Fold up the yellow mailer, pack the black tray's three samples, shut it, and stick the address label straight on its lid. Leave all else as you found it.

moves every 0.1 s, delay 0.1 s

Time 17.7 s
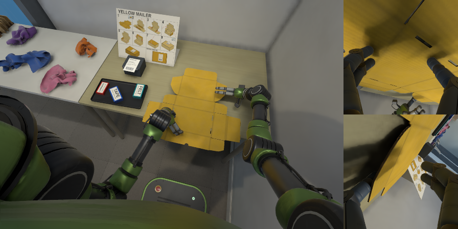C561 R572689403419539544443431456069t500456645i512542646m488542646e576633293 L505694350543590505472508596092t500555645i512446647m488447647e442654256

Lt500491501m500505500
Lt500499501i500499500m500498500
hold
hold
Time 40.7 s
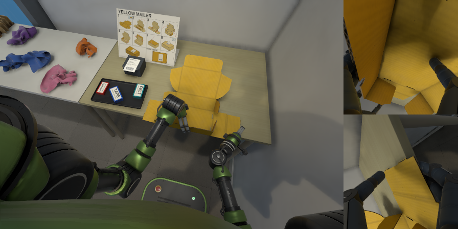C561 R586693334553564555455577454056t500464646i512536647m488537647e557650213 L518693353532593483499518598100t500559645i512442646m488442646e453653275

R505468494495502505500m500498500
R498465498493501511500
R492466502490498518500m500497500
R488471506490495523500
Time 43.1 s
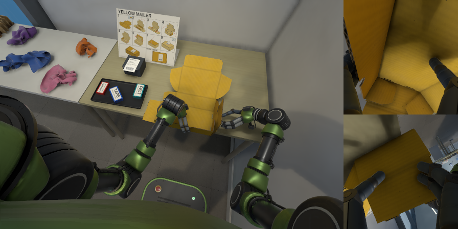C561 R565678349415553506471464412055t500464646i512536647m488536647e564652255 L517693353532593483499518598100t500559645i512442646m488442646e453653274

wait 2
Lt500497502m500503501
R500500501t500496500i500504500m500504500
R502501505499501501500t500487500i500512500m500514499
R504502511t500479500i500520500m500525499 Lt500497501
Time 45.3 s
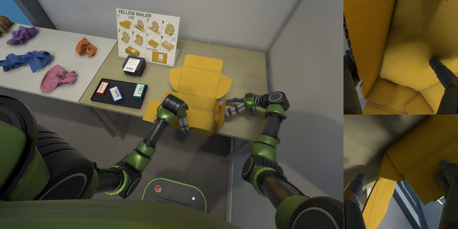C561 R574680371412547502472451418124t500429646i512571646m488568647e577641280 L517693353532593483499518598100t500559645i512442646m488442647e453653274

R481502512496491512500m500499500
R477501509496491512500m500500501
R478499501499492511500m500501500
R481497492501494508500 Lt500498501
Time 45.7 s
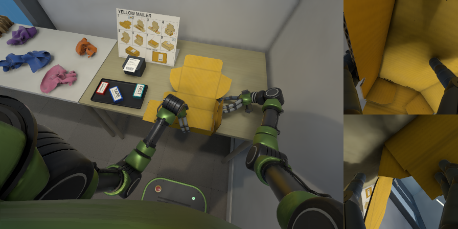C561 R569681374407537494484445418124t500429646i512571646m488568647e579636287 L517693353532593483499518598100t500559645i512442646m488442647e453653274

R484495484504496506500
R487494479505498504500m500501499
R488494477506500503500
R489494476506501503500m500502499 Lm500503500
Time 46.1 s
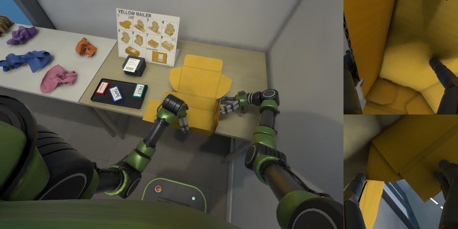C561 R564679371405530489493446416125t500428645i512571646m488569647e578638286 L517693353532593483499518598100t500559645i512442646m488442647e453653274

R490493476506501502500
R490494477506502502500 Lt500497502
R487496482506508501500m500501500
R483499488506513501500
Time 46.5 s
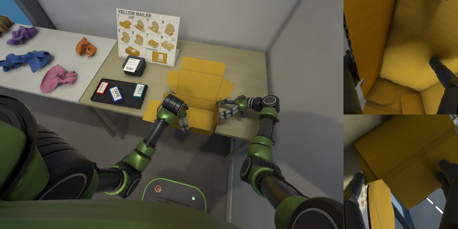C561 R561677364404529492493452413126t500427645i512571646m488570646e574644276 L517693353532593483499518598100t500559645i512442646m488443646e453653274

R481503494507518499500t500502500 Lt500498501
R481506498510520498500 Lm500501501
R483509500514519495500t500503501m500500501
R484511500516517492500
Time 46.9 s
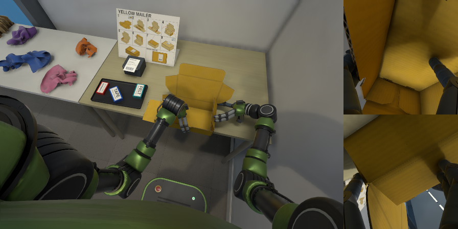C561 R556678362405529510478459412126t500427645i512572646m488571646e567650264 L517692353532593483499518598100t500559646i512442646m488443646e453653274

R488509500513512493500
R492506500508507495500t500503501i500498501m500499500 Lt500498500
Ri500497501
hold
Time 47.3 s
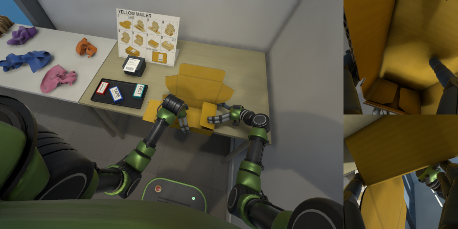C561 R553680362410533528463473411126t500428645i512573646m488571647e561653253 L517692353532593483499518598100t500559646i512442646m488442647e453653275

Ri500496502
Ri500495502
R498502501500501499500i500492502m500496500
R501501503500506494500t500501501i500486501m500488500 Lm500503500
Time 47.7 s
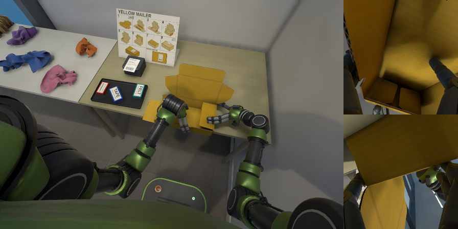C561 R553680362410533528462474411126t500428645i512573646m488570647e560653253 L517693353532593483499518598100t500559645i512442646m488442647e453653275

R504500505499511489500
R506499506498516485500t500501500i500486501m500489499
R507498505498518482500i500485501m500489500
R506498503497519482500t500499500i500485502m500489500
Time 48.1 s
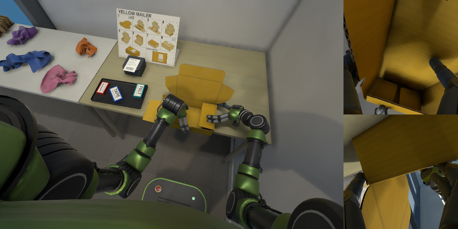C561 R554680363415540535453476415116t500429646i512567645m488558647e559653250 L518693353532593483499518598100t500559645i512442646m488443646e453653275

R504497501497519481500t500499500i500484501m500488500
R503497499496519482500i500485501m500488500
R502497498495519482500i500486501m500488500
R501498498494520482500i500486501m500495500 Lm500501500
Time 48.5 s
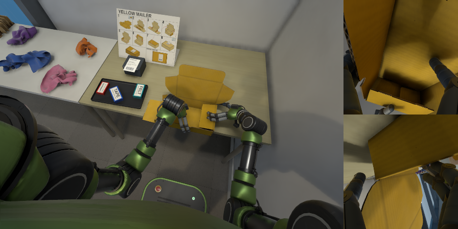C561 R556680364433557548434483427105t500428646i512556646m488544647e556654243 L518693353532593483499518598100t500559645i512442646m488443646e453653275

R499499497492520483500i500486501m500495500
R498499496491520484500i500487501
R498500496490520485500i500488500 Lm500501501
R497501495490520486500t500501500i500499500m500499500 Lt500497501
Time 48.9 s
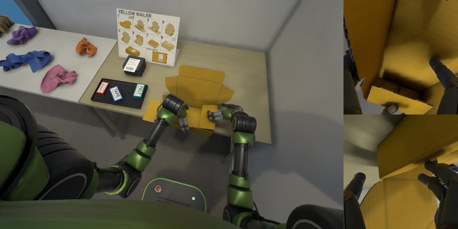C561 R556679363454571554418490443096t500428646i512547647m488537647e554654239 L518693353532593483499518598100t500559645i512442646m488442646e453653275

R496502495489521487500t500511503i500494500m500493499
R496503494489522488500t500521504i500487499m500486497
R495504494489522489500t500527503i500482498m500481496
R495505493490523490500t500523501i500482498m500486497 Lt500497502
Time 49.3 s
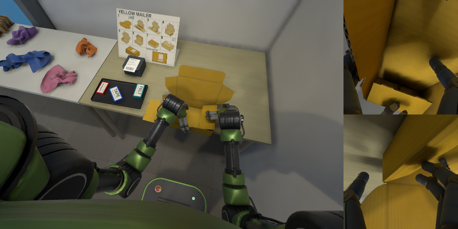C561 R555680360478583552406497466074t500442649i512540646m488527645e554654243 L518693353532593483499518598101t500559645i512442646m488441647e453653275

R495506493490524492500t500517498i500482497m500493498 Lm500503501
R496508492491524493500t500513497i500483497m500498500
R496511492491524493500t500512495i500486497
R495515492493524493500t500503498i500505502m500515504 Lt500499500i500501500m500501500
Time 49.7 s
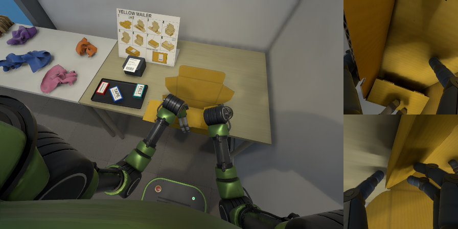C561 R554681358495588547401501487043t500463648i512528645m488518643e553654248 L518692353532593483499518598100t500559646i512442646m488442647e454653275

R496519493494522493500t500497499i500513502m500518503 Lt500497500i500504500m500503500
R498521494496518496500t500494500i500516503 Lt500495500i500506501m500505500
R502520495497514500500i500511501 Lt500496501i500504501m500504501
R506518495497510504500i500506501 Lt500495501i500503501
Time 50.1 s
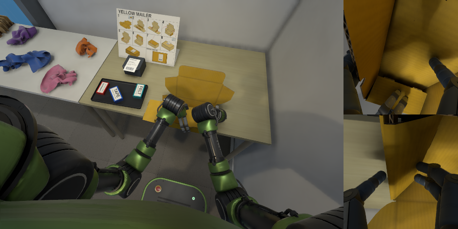C561 R553687355512591540401508513055t500464645i512538647m488534646e550653254 L518693353532593483499518598097t500559645i512446647m488443647e454653275

R508516496498507506500 Lt500497501i500501500
R507511497498504505500i500499500 Lm500502500
R504507498i500497500 Lt500498501i500499500
Ri500495500
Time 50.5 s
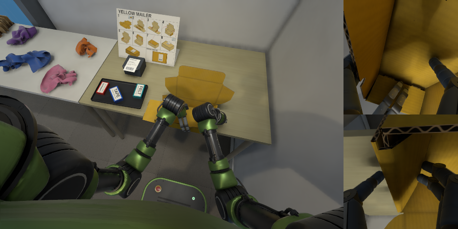C561 R555692354510593537402503520059t500463645i512542647m488536646e551653254 L518693353532593483499518598097t500559645i512447647m488443647e453653275

R500502499500500501500i500495500m500500501 Lt500499500m500501500
R500501500i500494500 Li500499499
Ri500494499
Ri500494499
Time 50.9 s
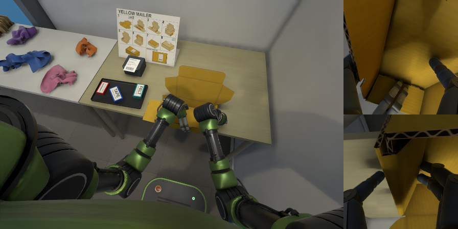C561 R555692354509593536402501520058t500463645i512540647m488536647e551653254 L518693353532593483499518598097t500559645i512446647m488443646e453653275

Ri500494499 Li500499500
Ri500494500
Rt500505500i500499500m500495500
R500501499500501500500
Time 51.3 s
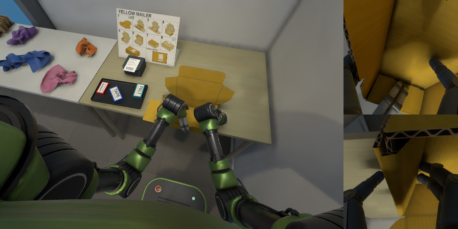C561 R555692354509593536402501520057t500463645i512538647m488536647e551653254 L518693353532593483499519598098t500559645i512445646m488442646e453653275

R500502499t500505500i500500499m500494500
R499503499500501501500t500505500i500499500m500499499
R499502499500501501500t500505500
R500501499500501502500t500505500
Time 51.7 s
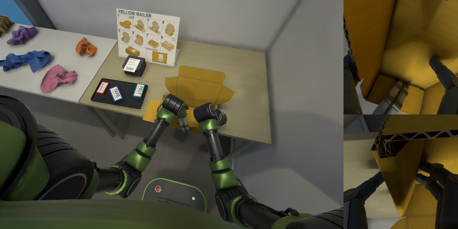C561 R555693354509593537402501521050t500469645i512538646m488533647e551653254 L518693353532593482499519598098t500559645i512445647m488442646e454653275

R500500499501501502500t500505500
Rt500505500m500500501
R500499499501500502500t500505500
R500499499500500502500t500505500
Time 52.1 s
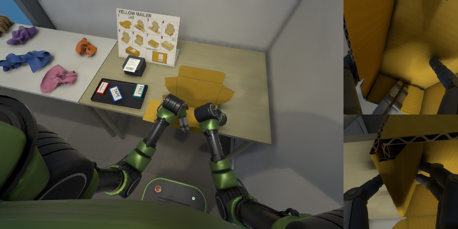C561 R555693354507593537402499522044t500475645i512539647m488534646e551653254 L518693353532593482499519598098t500559645i512445647m488442646e453653275

R501499500500500503500t500505500i500499500
R501499500501500504500t500505500i500499500m500500499
R501499500501500505500t500505500
R501499499501500505500t500505500i500500499
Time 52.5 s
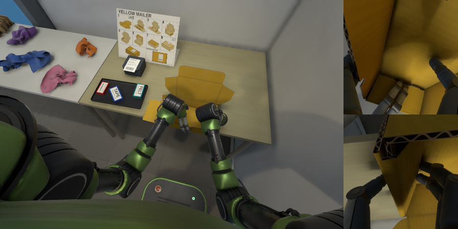C561 R555693354505593537403496522039t500481645i512539647m488534647e551653253 L518693353532593482499519598098t500559645i512445647m488442646e453653275

R502499499501500506500t500505500i500499500
R502499499502500506500t500501500
R502499499502500506500t500508496i500490499m500491499
R502499499502500506500t500515492i500483497m500484497
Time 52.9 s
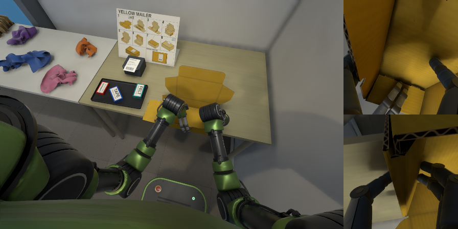C561 R555693354499592538403490522036t500485646i512540647m488536646e552653252 L518693353532593482499519598098t500559645i512445647m488442646e453653275

R502499499501500506500t500519490i500480497m500480496
R501498499501500507500i500487498m500485497
R500497500502500507500t500519492i500491499m500487497
R500497500502500506500i500491498m500487497
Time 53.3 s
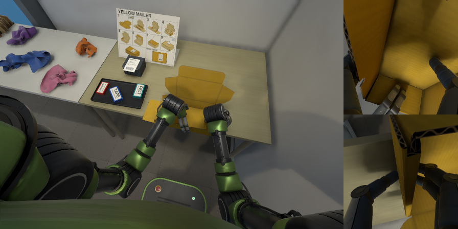C561 R556693353492591540404482522020t500490643i512528645m488526645e553653251 L517693353532593483499519598098t500559645i512445647m488442646e453653274

R500497500502500506500
R500497500502500506500i500489498m500485496
R500497500502500507500i500489497
R500497500502500507500m500484495
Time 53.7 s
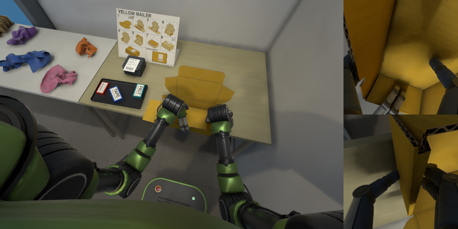C561 R556693353487590541405477522019t500492643i512528646m488527646e553653250 L517693353532593483499519598098t500559645i512445647m488442646e453653274

R500497500502500507500
R500496500502500507500
R500496500502500507500
R501496500502500507500
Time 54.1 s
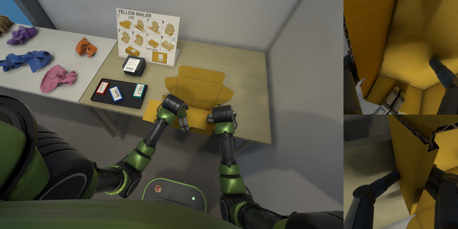C561 R556693353481588542407470521018t500492643i512528646m488527646e554654249 L517693353532593483499519598098t500559645i512445647m488442646e453653274

R501497500502500507500
R501497500502500507500
R501497500502500507500
R501497500502500507500
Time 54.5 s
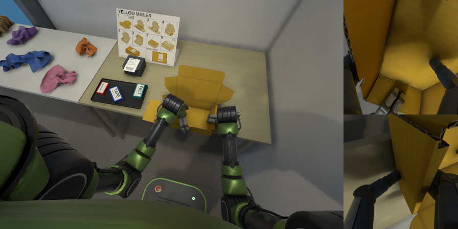C561 R557692353474586544410463520015t500493643i512526645m488526646e554654248 L517692353532593483499518598098t500559645i512445647m488442646e453653274

R501497499502500506500
R500497499t500516493i500491498m500482494
hold
hold
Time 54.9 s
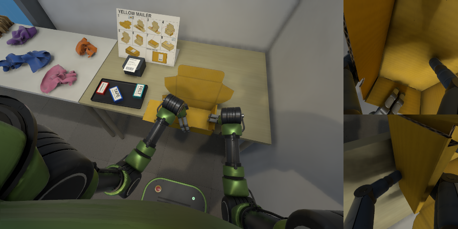C561 R557692353470584545412458520013t500494642i512524645m488525646e554654247 L517692353532593483499518598098t500559645i512445647m488442646e453653274

hold
hold
hold
R499498500500501503500
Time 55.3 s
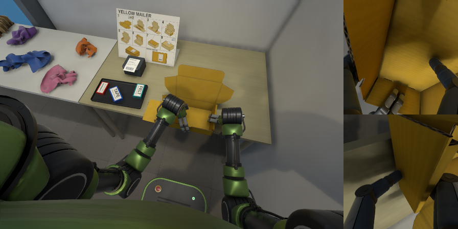C561 R557692353469584545412457519011t500495643i512522645m488523646e554654247 L517692353532593483499518598098t500559645i512445647m488442646e453653274

R499498500501501504500
R499498500501500505500
R499497500502500505500
R499497500501500504500
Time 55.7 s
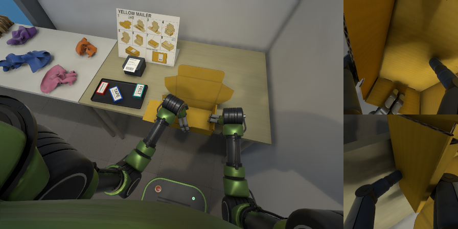C561 R557692353467583546413455520010t500495643i512521645m488523646e554654247 L517692353532593483499518598098t500559645i512445647m488442646e453653274

hold
Ri500497499m500484494
hold
hold
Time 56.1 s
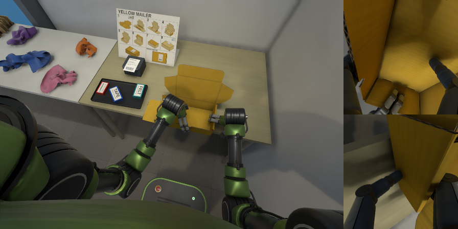C561 R557692353465582546414452519008t500495643i512520645m488522646e555654247 L517692353532593483499518598098t500559645i512445647m488442646e453653274

R498498500499500495500t500508496i500499499m500492497
R497499500498500488500t500501500i500499500m500501500
R495499501497500483500t500498500i500502500m500502500
R495499501496500481500t500498500i500503500m500503500
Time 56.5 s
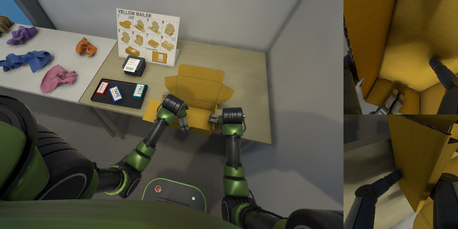C561 R557692353473585545410461520011t500493644i512520645m488522646e554654247 L517693353532593483499518598099t500559645i512445647m488442646e453653274

R495501500495500480500t500498499i500505500m500505500
R495502500495500479500t500488500i500509501m500508500
R495502500495500479500t500480501i500513502m500511501
R496499501496500480500t500476501i500509502m500508501
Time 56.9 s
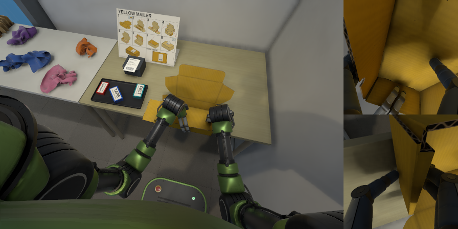C561 R556692354489591541405479521025t500485644i512526645m488528646e553653250 L517693353532593483499518598099t500559645i512445647m488442646e453653275

R497486500499496484500t500486501i500504501m500502501
R498470500501491489500t500495500i500498500m500497500
R499457499503486492500m500497500
R498453499504483495500
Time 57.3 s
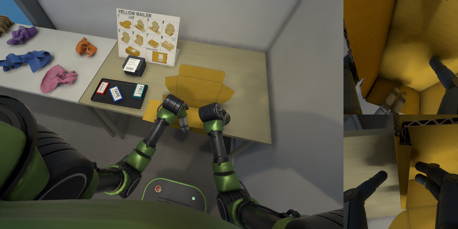C561 R556688354502592540402495517047t500468645i512532647m488532647e552653252 L518693353532593483499518598099t500559645i512445647m488442646e453653274

R494458498503481498500
R489467497500479501500
R483479496497477505500
R479490496495476507500
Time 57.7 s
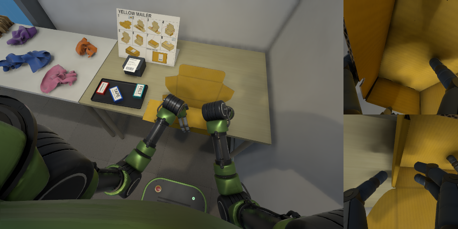C561 R554675353496591541400497496045t500468645i512531646m488531647e552653250 L518693353532593483499518598099t500559645i512445647m488442646e453653275

R481501497495481506500
R486510498497487504500
R492515499498494502500
R496517499
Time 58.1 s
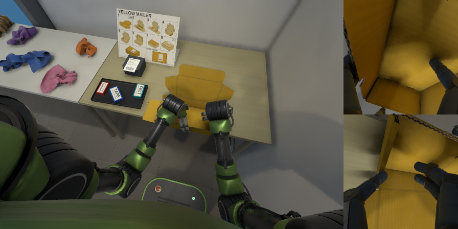C561 R548676352483592535403491476045t500469645i512531646m488531647e552653249 L518693353532593483499518598099t500559645i512445647m488442646e453653275

R498514499t500500501
hold
Rt500499502
hold
